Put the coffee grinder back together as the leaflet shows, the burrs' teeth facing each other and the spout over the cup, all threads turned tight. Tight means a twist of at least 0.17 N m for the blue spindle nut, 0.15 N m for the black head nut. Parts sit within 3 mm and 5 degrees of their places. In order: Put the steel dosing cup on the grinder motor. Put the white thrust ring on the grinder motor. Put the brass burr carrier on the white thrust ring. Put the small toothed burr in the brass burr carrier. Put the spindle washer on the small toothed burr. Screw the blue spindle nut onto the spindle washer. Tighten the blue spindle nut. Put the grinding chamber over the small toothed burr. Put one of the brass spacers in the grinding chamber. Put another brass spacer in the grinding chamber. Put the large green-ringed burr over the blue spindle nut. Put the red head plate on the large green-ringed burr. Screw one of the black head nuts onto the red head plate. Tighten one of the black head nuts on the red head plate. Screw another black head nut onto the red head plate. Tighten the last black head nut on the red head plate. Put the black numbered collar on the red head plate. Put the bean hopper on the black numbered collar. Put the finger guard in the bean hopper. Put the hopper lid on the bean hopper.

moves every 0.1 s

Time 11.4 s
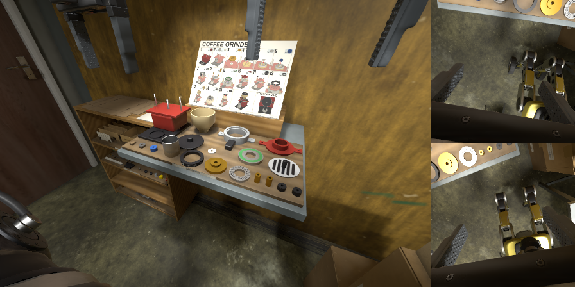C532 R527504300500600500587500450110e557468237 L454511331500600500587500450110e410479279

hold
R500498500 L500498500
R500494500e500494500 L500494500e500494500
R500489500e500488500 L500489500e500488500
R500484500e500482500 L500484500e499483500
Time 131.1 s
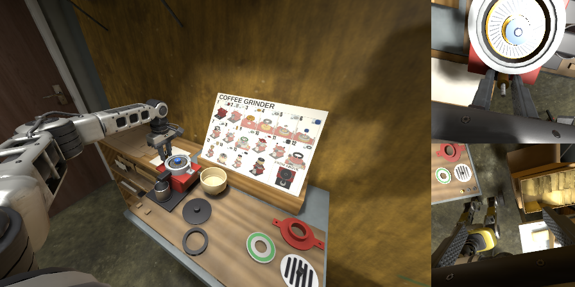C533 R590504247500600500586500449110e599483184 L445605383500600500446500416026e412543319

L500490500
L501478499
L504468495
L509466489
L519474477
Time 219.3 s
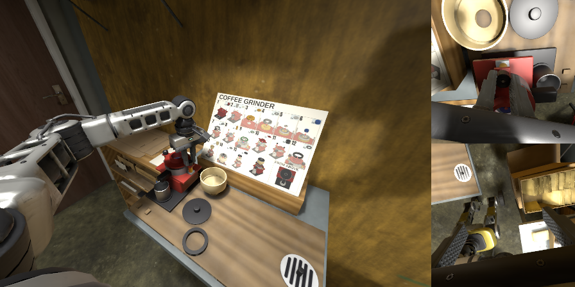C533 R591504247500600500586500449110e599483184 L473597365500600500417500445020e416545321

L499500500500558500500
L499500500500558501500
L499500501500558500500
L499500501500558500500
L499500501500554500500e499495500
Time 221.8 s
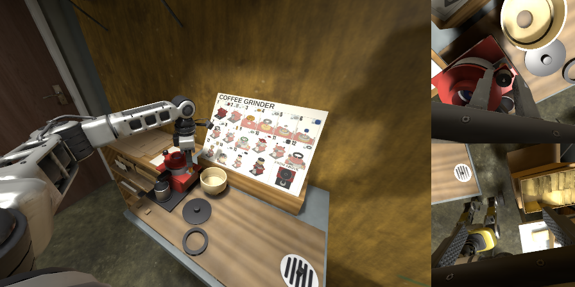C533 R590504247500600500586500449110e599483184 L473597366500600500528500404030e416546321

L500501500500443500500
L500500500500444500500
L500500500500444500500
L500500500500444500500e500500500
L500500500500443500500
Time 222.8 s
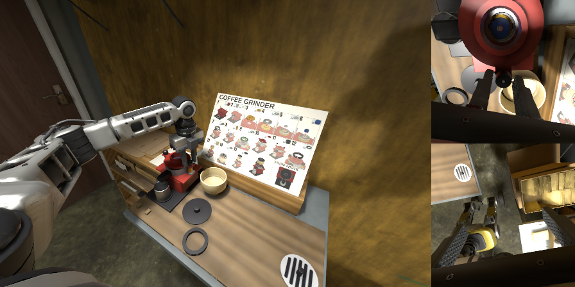C533 R590504247500600500586500449110e599483184 L473597365500600500568500573030e417548321

L500500500500443500500
L500501500500443500500
L500500500500447500500
L500500500500467500500
L500500500500488500485
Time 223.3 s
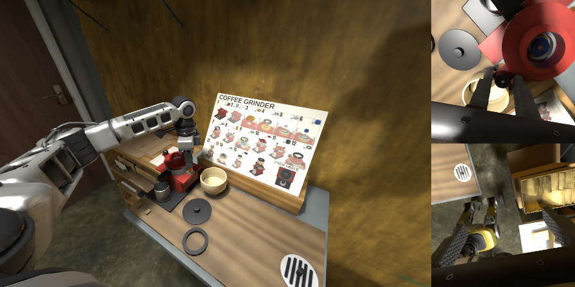C533 R590504247500600500586500449110e599483184 L473597366500600500492500600030e417550321

L500500500e498495500
Le498495500
hold
hold
L500500500500501500492
hold
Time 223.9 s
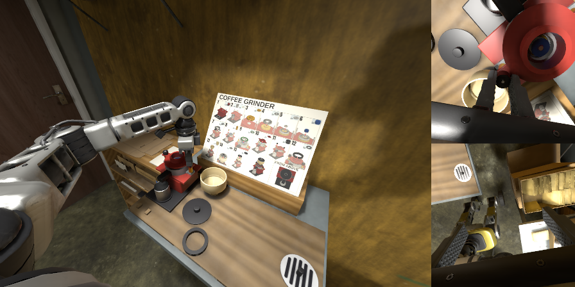C533 R590504247500600500586500449110e599483184 L473597365500600500492500600020e417549321

L500500500500500500500
hold
L500500500500504500500
L500500500500523500500
L500500500500544500500
L500500500500554500500
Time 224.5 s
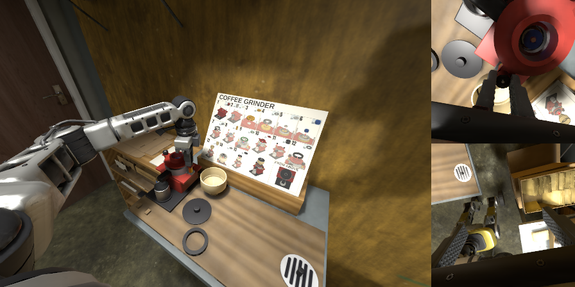C533 R590504247500600500586500449110e599483184 L473597366500600500525500597020e417549321

L500500500500556500500
L500500500500557500500
L500500500500557500500
L500500500500557500500
L500500499500556500500e498495500
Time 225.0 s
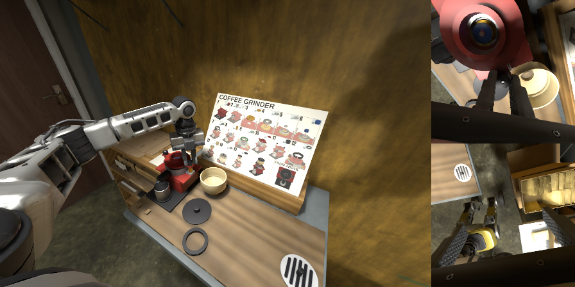C533 R590504247500600500586500449110e599483184 L473597366500600500597500525020e417548321

L500500499500556500500
L499500499500557500500
L499500499499557500500
L499500499499556500500
L499500499500556500500
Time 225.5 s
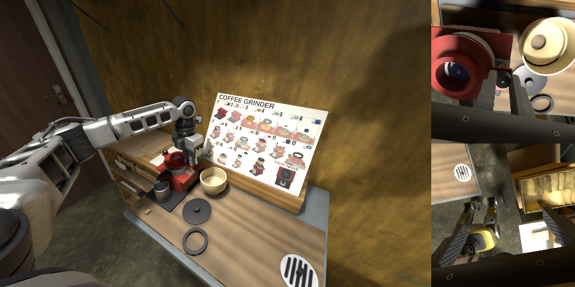C533 R590504247500600500586500449110e598483184 L473597366500600500570500428020e416547321

L499500500500557500500
L499500500499557500500e499495500
L498500500500556500500
L498500500500556500500
L498500500500556500500
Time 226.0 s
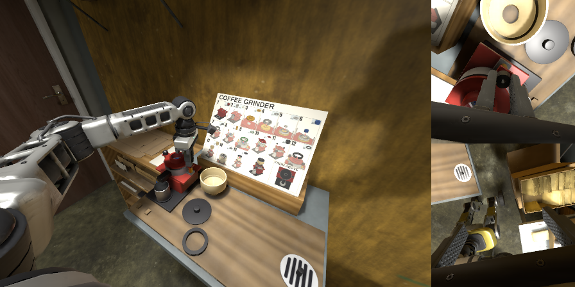C533 R590504247500600500586500449110e599483184 L473597365501600500472500404020e416546321

L498500501500556500500
L498500501500556501500
L499500501500556500500
L499500501500557500500e499497500
L499500501500557500500
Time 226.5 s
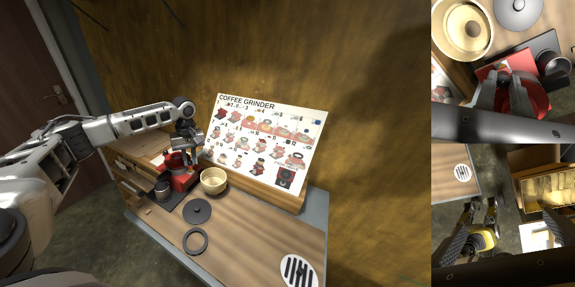C533 R590504247500600500586500449110e599483184 L473597365500600499403500478020e416545321

L499500501500556500500
L499500501501556500500
L499500501501553500500
L500500501500533500500
L500500501500512500500
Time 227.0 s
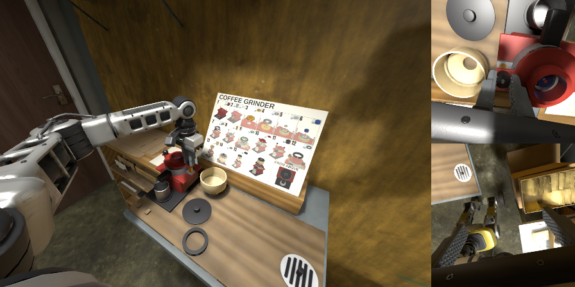C533 R590504247500600500586500449110e599483184 L473597365500600500423500563020e416545321

hold
hold
L500500501500499500510
hold
hold
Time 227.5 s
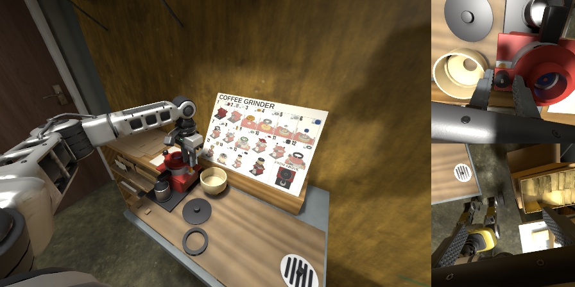C533 R590504247500600500586500449110e599483184 L473597366500600500424500565030e416545321

hold
L500500500500496500500
L500500500500477500500e499497500
L500500500500456500500
L500500500501445500500
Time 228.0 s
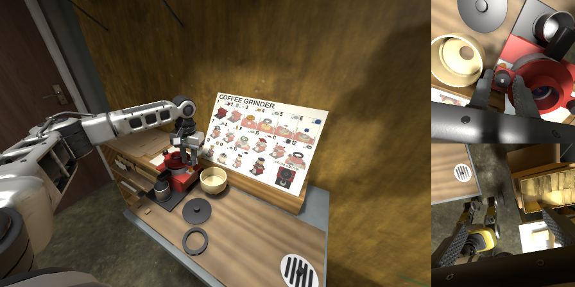C533 R590504247500600500586500449110e599483184 L473597366500600500403500525030e416544321

L500500500500443500500
L500500500500444500500
L500500500500444500500
L500500500500444500500e500499500
L500500500500443500500
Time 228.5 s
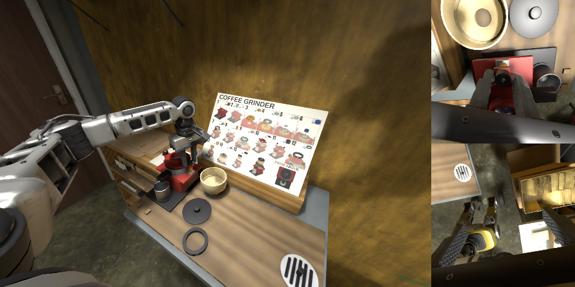C533 R590504247500600500586500449110e599483184 L473597366500600500430500428030e416545321

L500500500500443500500
L500501499500444500500
L501500500500444500500
L500500500500443500500e501499501
L500500500500443500500
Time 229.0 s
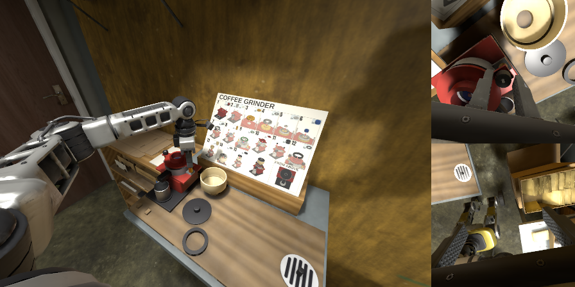C533 R591504247500600500586500449110e599483184 L473597366500600500529500404030e416546321

L500499500500444500500
L500500500499444500500
L500500500500444500500
L500501500500443500500
L500500500500443500500e500500500
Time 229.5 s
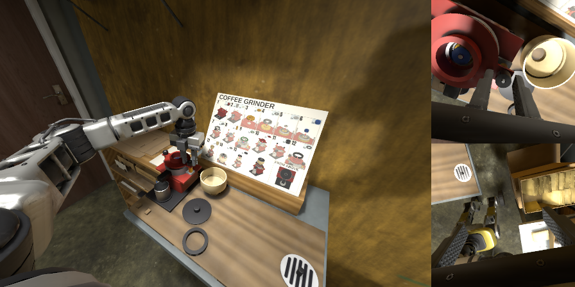C533 R590504247500600500586500449110e599483184 L473597366500600500598500478030e417548321

L500500500500444500500
L500500500500444500500
L500500500500444500500
L500500500500443500500
L500500500500443500500e500500500
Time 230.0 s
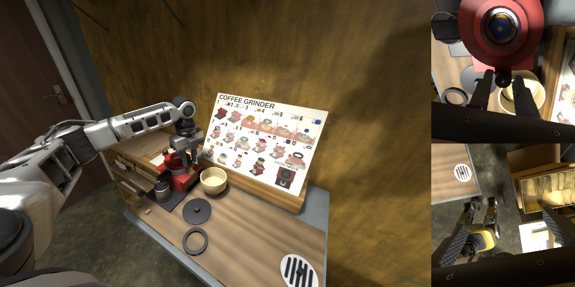C533 R590504247500600500586500449110e599483184 L473597366500600500567500574030e417549321

L500500500500444500500
L500499500500444500500
L500500500500447500500
L500500500500467500500
L500501500500488500485
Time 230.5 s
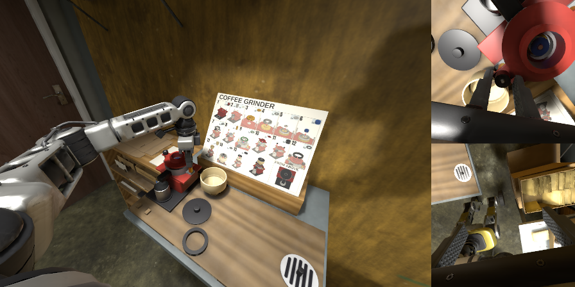C533 R590504247500600500586500449110e599483184 L473597366500600500492500600027e417550321

hold
hold
hold
L500500500501500500492
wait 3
L500500500500524500500
L500500500500547500500
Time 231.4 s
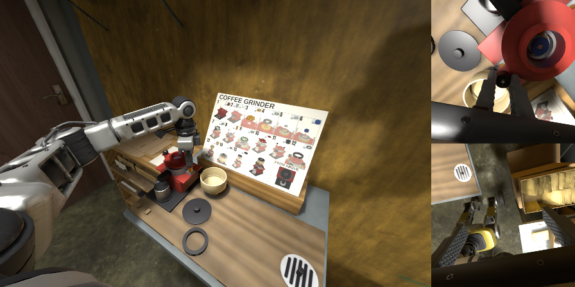C533 R590504247500600500586500449110e599483184 L473597365500600500505500600020e417550321

L500500500500556500500e498495500
L500500500500556500500
L500500500500557500500
L500500500500557500500
L500500500500556500500
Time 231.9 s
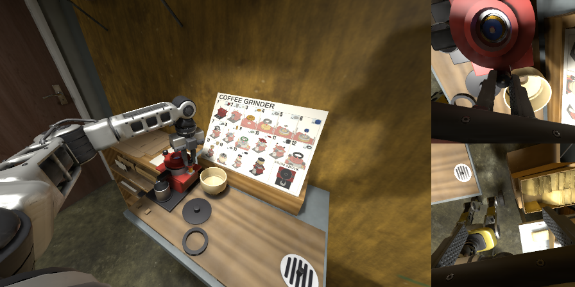C533 R590504247500600500586500449110e599483184 L473597366500600500589500545020e417548321

L500500500500556500500
L500500500500557500500e497495499
L499500500500557500500
L499500500500556500500
L499500500500556500500
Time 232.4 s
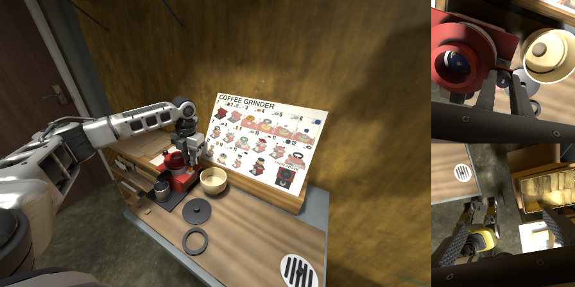C533 R590504247500600500586500449110e599483184 L473597366500600500583500445020e416547321

L499500500499557500500
L499500500499557500500
L499500500500556500500
L499500500500556500500e500496501
L499500500500557500500
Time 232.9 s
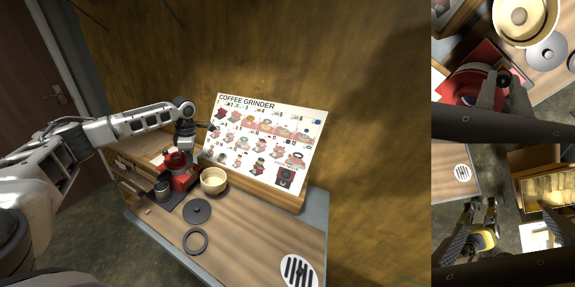C533 R590504247500600500586500449110e599483184 L473597365500600500493500400020e416546321

L499500500500557500500
L499500500500556500500
L499500501500556500500
L499500501500557500500
L499500501500557500500e499496500
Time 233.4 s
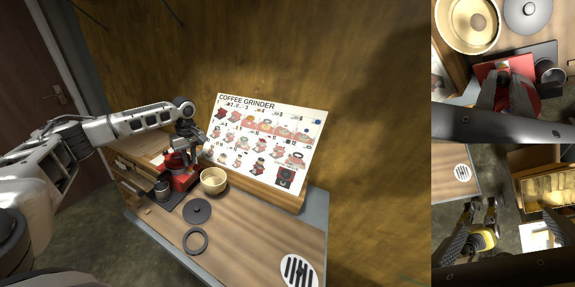C533 R590504247500600500586500449110e599483184 L473597365500600500409500458020e416546321

L499500501500556500500
L499500501500556500500
L499500501500557500500
L499500501500553500500
L500500501500533500500
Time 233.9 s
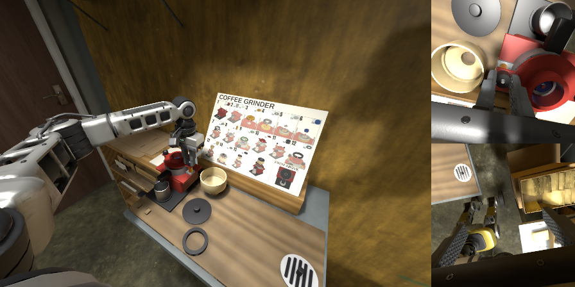C533 R590504247500600500586500449110e599483184 L473597365500600500418500557020e416545321

hold
L500500501500502500500
hold
hold
L500500501500499500510
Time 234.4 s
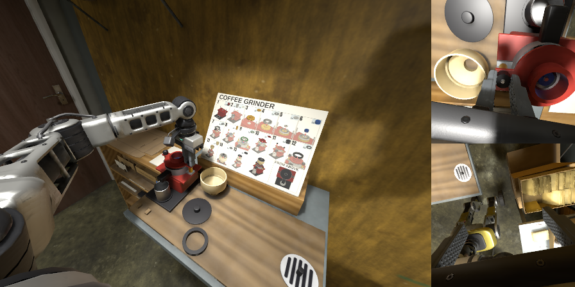C533 R590504247500600500586500449110e599483184 L473597365500600500424500565020e416545321

hold
L500500500
hold
L500500500500496500500
L500500500500477500500
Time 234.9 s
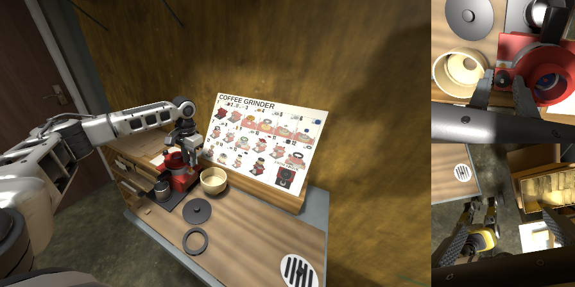C533 R590504247500600500586500449110e599483184 L473597366500600500420500560030e416545321

L500500500500456500500e501498501
L500500500500446500500
L500500500500443500500
L500501500500443500500
L500500500500444500500
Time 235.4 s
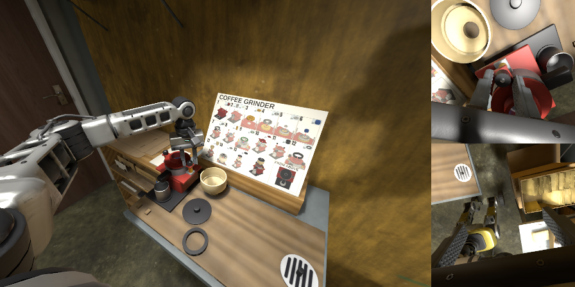C533 R590504247500600500586500449110e599483184 L473598366500600500407500464030e416545321

L500500500500444501500
L500500500500443501500e501498501
L501500500500443500500
L500499500500444500500
L500500500500444500500
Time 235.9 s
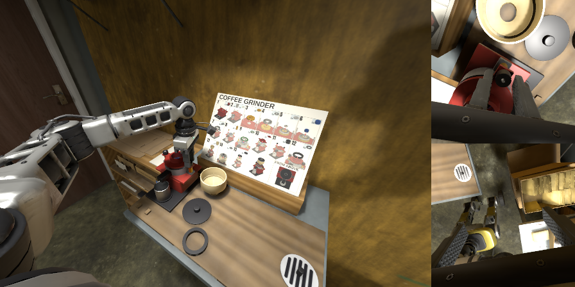C533 R590504247500600500586500449110e599483184 L473597366500600500486500401030e416546321

L500500500500443500500
L500500500500443500500
L500500500500444500500
L500500500500444500500e500500500
L500500500500444500500
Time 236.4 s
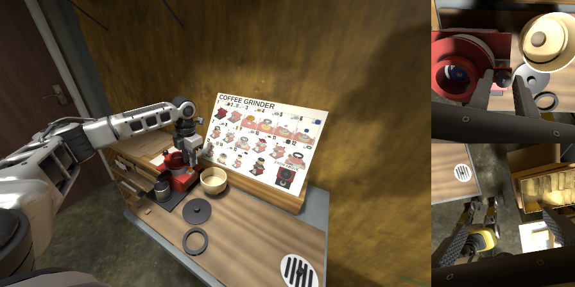C533 R590504247500600500586500449110e599483184 L473597366500600500579500439030e416547321

L500500500500443500500
L500501499500443500500
L500500500500444500500
L500500500500444500500e500500500
L500500500500443500500
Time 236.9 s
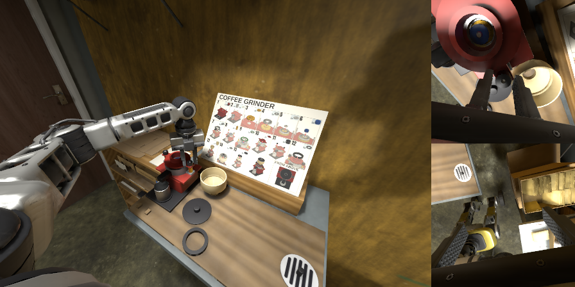C533 R590504247500600500586500449110e599483184 L473598366500600500592500539030e417548321

L500500500500443500500
L500500500500444500500
L500500500500444500500e500500500
L500500500500444500500
L500500500500447500500
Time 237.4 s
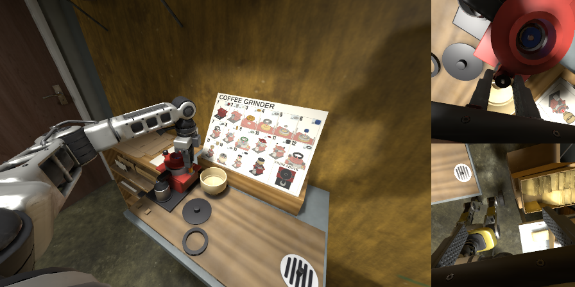C533 R590504247500600500586500449110e599483184 L473598366500600500512500599030e417549321

L500500500500467500500
L500500500500488500485
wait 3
L500500500500500500492
hold
hold
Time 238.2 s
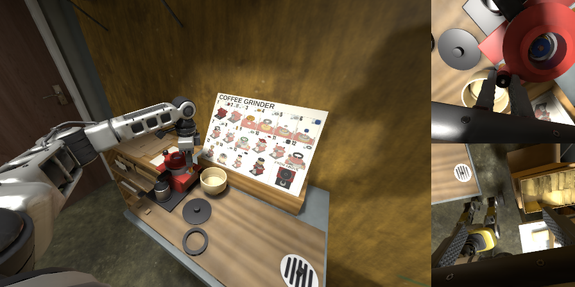C533 R590504247500600500586500449110e599483184 L473597365500600500492500600020e417550321

L500500500500522500500
L500500500500544500500
L500500500500552500500
L500500500500552500500e498495500
L500500500500552500500
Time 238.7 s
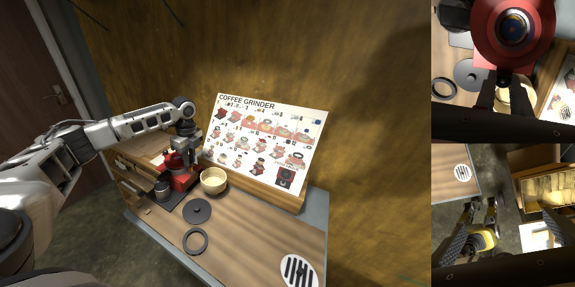C533 R590504247500600500586500449110e599483184 L473597366500600500566500575020e417549321

L500500500500553500500
L500500500500553500500
L500500500500552499500
L500500500500552499500
L500500500500553500500
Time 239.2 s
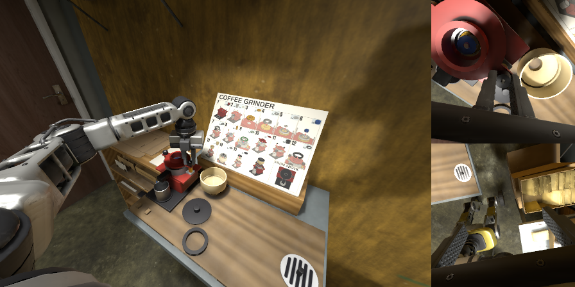C533 R590504247500600500586500449110e599483184 L473597366500600500599500486020e417548321

L499500500500553500500e498495500
L499500500500552500500
L499500500500552500500
L499500500500552500500
L499500500500552500500
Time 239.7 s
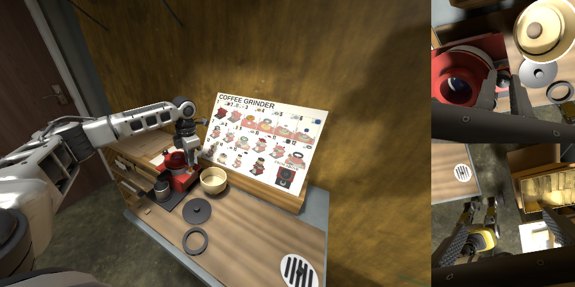C533 R590504247500600500586500449110e598483184 L473597366500600500544500410020e416546321

L499500500500552500500
L499500500500552500500
L499500500500553500500e499496500
L499500500500553500500
L499500500500552500500
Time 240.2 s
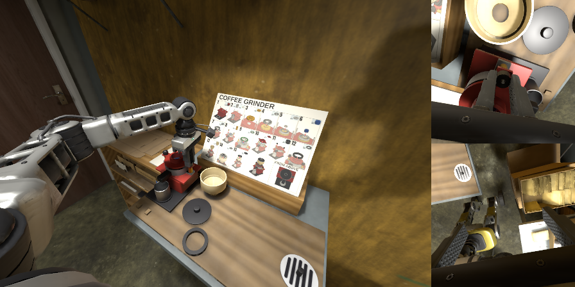C533 R590504247500600500586500449110e599483184 L473598365500600500449500414020e416546321

L499500501500552500500
L499500501500552500500
L499500501500552500500
L499500501500553500500
L499500501500553500500e500496501
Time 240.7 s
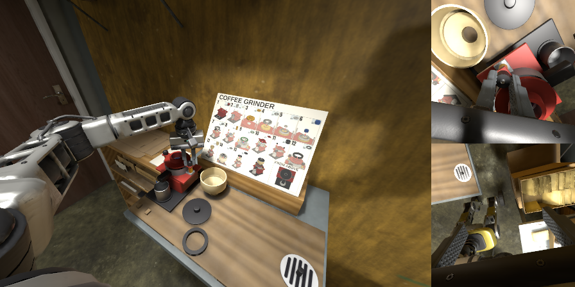C533 R590504247500600500586500449110e599483184 L473598365500600500400500494020e416546321

L499500501500552500500
L499500501500552500500
L499500501500549500500
L500500501500531500500
hold
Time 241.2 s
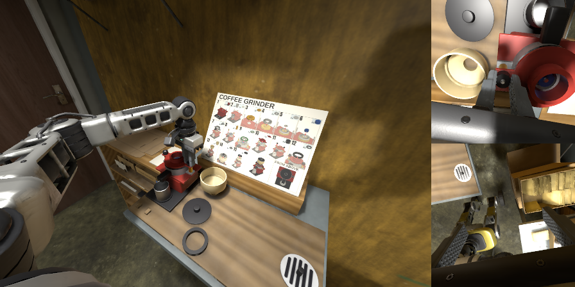C533 R590504247500600500586500449110e598483184 L473597365500600500424500565020e416545321

hold
hold
L500500501500500500510
hold
hold
hold
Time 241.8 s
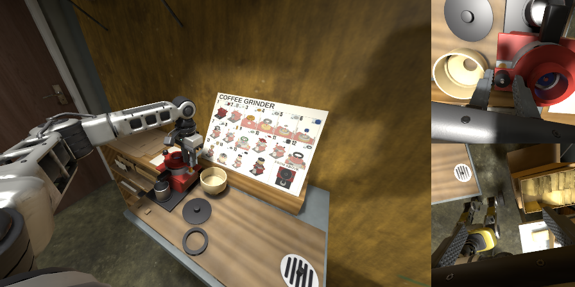C533 R590504247500600500586500449110e599483184 L473597366500600500424500565030e416545321

L500500500500487500500
L500500500500465500500
L500500500500449500500e500499500
L500500499500444501500
L500500500500444501500
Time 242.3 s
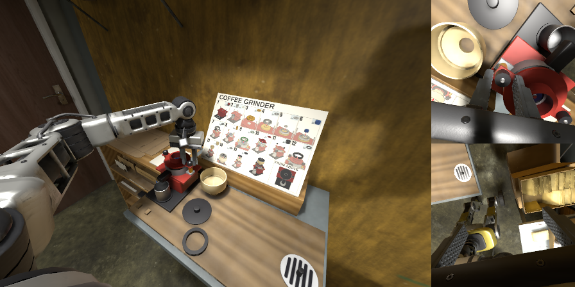C533 R590504247500600500586500449110e599483184 L473598366500600500400500505030e416545321

L500501500500444500500
L500500500500443500500
L500500500500443500500e498499499
L500500500500444500500
L500499500500444500500
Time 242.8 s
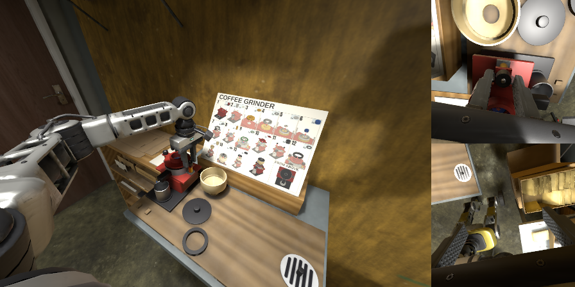C533 R591504247500600500586500449110e599483184 L473598366500600500447500415030e416545321

L500500500500443500500
L500500500500443500500
L500500500500444500500
L500500500500444500500e500499500
L500500500500444500500
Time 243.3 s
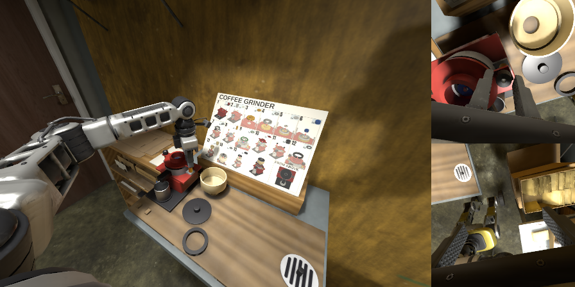C533 R590504247500600500586500449110e599483184 L473598366500600500547500412030e416547321

L500500500500444500500
L500500500500443500500
L500500500500443500500
L500500500500444500500
L500500500500444500500e500500500
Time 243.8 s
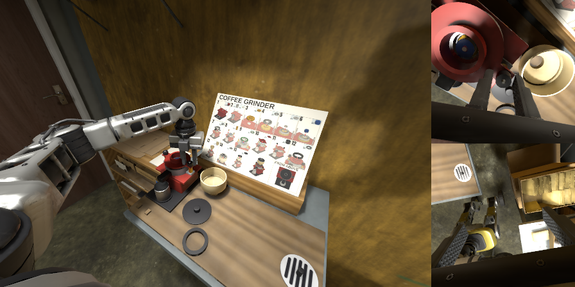C533 R590504247500600500586500449110e599483184 L473598366500600500600500498030e417548321

L500500500500443500500
L500500500500443500500
L500501500500444500500
L500500500500444500500
L500500500500443500500e499498500
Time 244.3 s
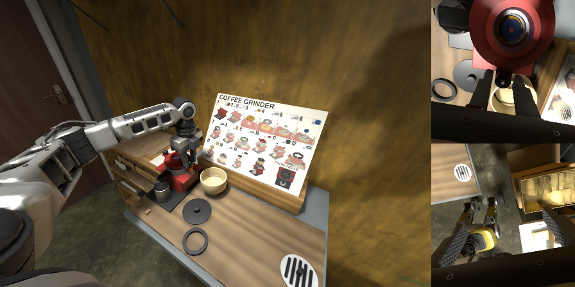C533 R590504247500600500586500449110e599483184 L473598366500600500551500586030e417549321

L500500500500443500500
L500500500500456500500
L500500500500479500500
L500500500500495500485
hold
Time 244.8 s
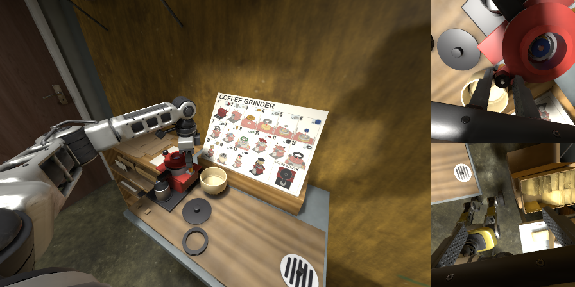C533 R590504247500600500586500449110e599483184 L473598366500600500492500600024e417549321

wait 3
L500500500501500500492
hold
hold
L500500500500522500500
L500500500500544500500
